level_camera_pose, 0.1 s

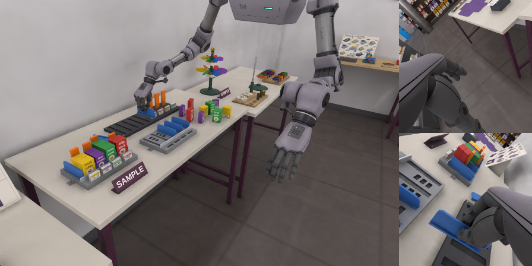R -263 550 1264, 1 100 3, -53 4 -85, 0, tips 14 40 124, 21 52 126, 5 53 125, -12 41 58, -27 39 53. L 259 440 628, 0 100 0, 66 0 75, 96, tips 15 12 123, 26 -105 124, 5 -106 125, -16 -106 122, -40 -102 103. Base. Camera 660, 2 47 88, 100 -4 0
R434638566501600503447504415000t500500500i500500500m500500500r500500500l500500500 L565610407500600500566500575096t500500500i500500500m500500500r500500500l500500500 B500500500

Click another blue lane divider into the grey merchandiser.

R442635553503600506448507415000t504528487i499483493m500489494r500501498l500501499
